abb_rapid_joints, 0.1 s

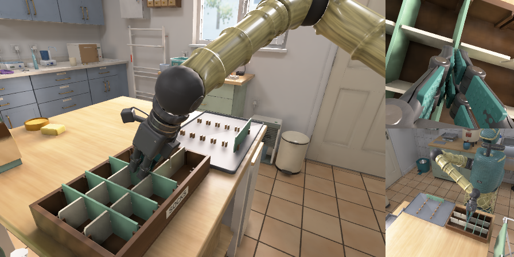R joints 123 17 62 110 85 61 87, 730 94 933, 47 5 -88, 11 -99 0, 3. Torso joints 512. Camera 401 371 1226, 50 -76 -41, -83 -56 3
MoveAbsJ [122.8,17.4,62.2,109.9,84.8,60.9,87.3], vmax, fine, tool0;
g_MoveTo 3.4;
Set_torso [511.6];

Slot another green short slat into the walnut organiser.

MoveAbsJ [122.4,17.3,61.9,109.9,84.3,60.6,87.7], vmax, fine, tool0;
g_MoveTo 0.0;
